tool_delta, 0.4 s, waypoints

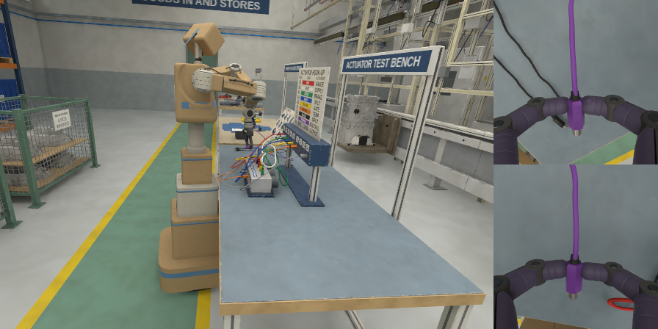R 40 459 1697, 8 100 3, 29 0 -96, 9, tips 0 -14 130, 0 11 128. L 55 384 1903, 9 99 -5, -44 0 -90, 9, tips 0 13 129, 0 -13 130. Base. Camera 550, 2 32 95, 100 -5 0

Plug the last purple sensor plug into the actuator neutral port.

R485513410498497560491t500515490i500481489 L467519451498507424491t500485488i500519490
